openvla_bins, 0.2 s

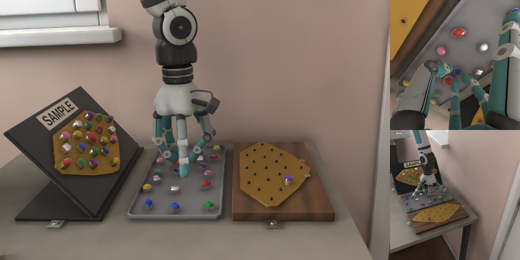R -24 49 840, 6 95 31, -97 -3 26, 24, tips 0 -20 146, 108 -35 134, 12 16 147, -11 16 146, -109 -36 132. Base. Camera 1100, -5 -95 -31

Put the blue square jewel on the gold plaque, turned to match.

121 131 133 128 123 127 38 128 128 128 129 128 126 128 128 128 128 128 128 128 128 129 128 128 128
